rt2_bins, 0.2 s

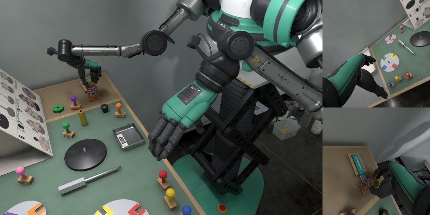R 509 -365 79, 1 2 -100, -80 -59 -2, 32, tips 15 23 125, 24 70 125, 7 70 125, -10 41 66, -21 39 59. L 448 289 268, 0 0 -100, -100 0 0, 96, tips 15 12 123, 21 -106 124, 4 -106 125, -12 -107 122, -28 -104 102. Base. Camera 647 613 640, -35 -71 -60, -89 46 -2

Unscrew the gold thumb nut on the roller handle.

0 128 129 128 128 128 119 174 128 128 128 128 128 128 128 128 128 128 128 128 128 128 128 128 128 128 128 128 128 0 128 128 128 128 128 128 128 128 128 128 128 128 128 128 128 128 128 128
